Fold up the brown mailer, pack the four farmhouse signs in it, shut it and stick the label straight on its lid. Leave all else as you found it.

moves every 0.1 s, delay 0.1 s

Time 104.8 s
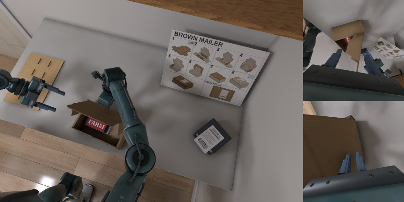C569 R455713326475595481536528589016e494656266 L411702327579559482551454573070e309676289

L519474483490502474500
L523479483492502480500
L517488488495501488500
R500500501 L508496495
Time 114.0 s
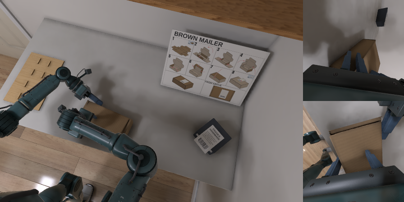C569 R437726307506599513541486590071e499658263 L446735337571554456530419449016e365691300

R497509492485500507500
R497511494488500505500
R498512496492500504500
R499508498
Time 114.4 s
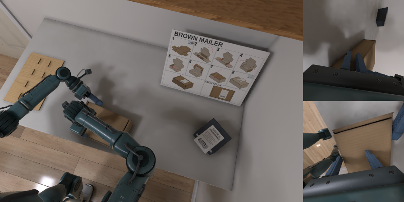C569 R436728304498600495541506591069e498661263 L446735337571555456530419449016e365691300

R500504498497500501500
hold
hold
R510484496501501500463e514486496 L497475507500500500484
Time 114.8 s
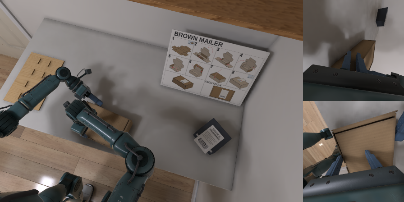C569 R436729304496600492541508591069e497662263 L446735337571555456530419449016e365691300

R524467494505502499500e528477490 L495452512501502500500
R542471492510503497500 L496453504506509501500
R556487489514504495500 L499469493512518503500
R564495488516504494500 L502483487516523504500
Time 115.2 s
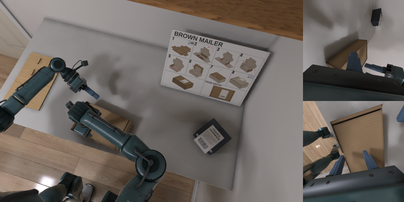C569 R446720302499600501543500590051e508656258 L445721339569556454527422444000e362686304

R564496487517504494500 L503491484518525503500e508484508
R564496487517504493500 L502495482518525503500
R564496488517504493500 L501496483518525503500
R564496488517504493500e531494440 L503497483518526504500
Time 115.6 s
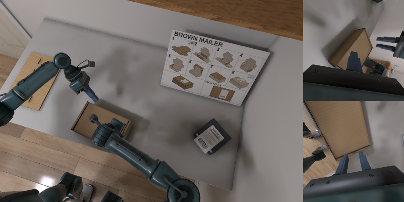C569 R474718297508596526548473584032e529652237 L445715333548572450507441420000e365680307

R565496487517504494500 L503497484518526504500
R564495487517504494500 L503497484518526503500
R564495487517504493500 L503497485518526503500
R564494487517504493500 L503496485518526503500
